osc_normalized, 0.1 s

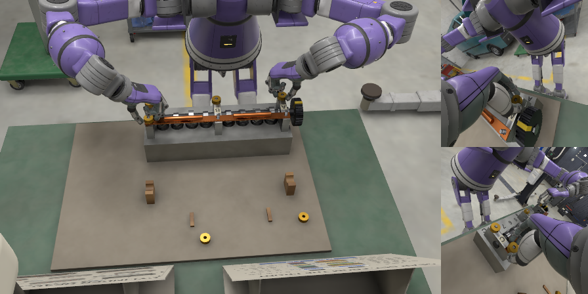R 422 -250 158, 0 0 -100, -40 92 0, 27, tips 14 26 124, 24 68 125, 6 68 125, -10 40 62. L 355 124 156, 0 -1 -100, 66 75 0, 18, tips 16 -31 124, 24 -64 126, 6 -64 125, -10 -40 61. Base. Camera 1261 -134 1001, -65 6 -76, 8 100 1

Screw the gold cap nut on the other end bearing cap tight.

[0.002, 0.003, 0.001, -0.001, 0.000, 0.329, 0.40, 0.001, -0.008, 0.000, 0.000, 0.000, 0.000, 0.000, 0.000, 0.000, 0.000, 0.000, 0.000, 0.003, -0.004, 0.001, 0.002, -0.003, -0.331, 0.93, -0.004, 0.009, 0.005, 0.000, -0.008, 0.002, 0.000, 0.000, 0.000, 0.000, 0.000, 0.000, 0.000, 0.000, 0.000]
